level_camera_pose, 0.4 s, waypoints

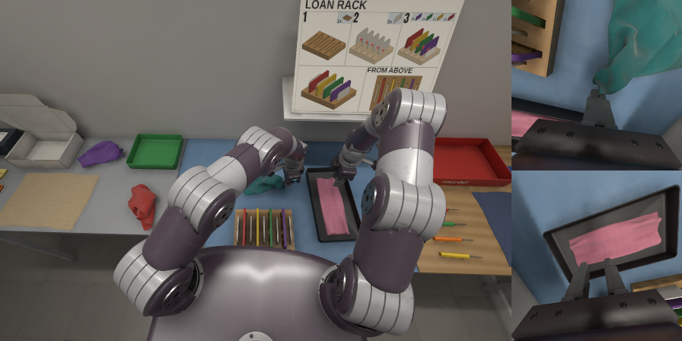R 310 744 436, 0 100 1, -8 1 -100, 30. L 131 802 458, 1 100 3, -17 -3 99, 2. Base. Head 5 57. Camera 1676, 0 84 54, 100 0 0
R577686359500600501492501400030 L533701364501600503483497599002 B500500500 E500500

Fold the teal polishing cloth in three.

L535706363500600501501499600000 E501500
